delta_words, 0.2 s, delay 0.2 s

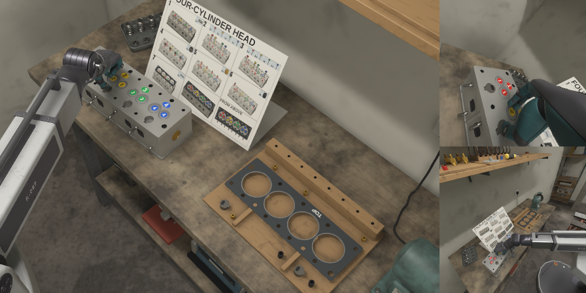R -320 1148 1058, 11 99 7, 8 -8 99, 32, tips 14 24 121, 24 71 123, 6 71 123, -9 31 78, -18 33 70. Base. Camera 1274, 0 81 58, 100 0 0

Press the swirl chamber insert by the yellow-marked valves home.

R right 5 up 8 near 1 tipaway 1 open 2t502498502m500500500r500500499l500500500 B500500500
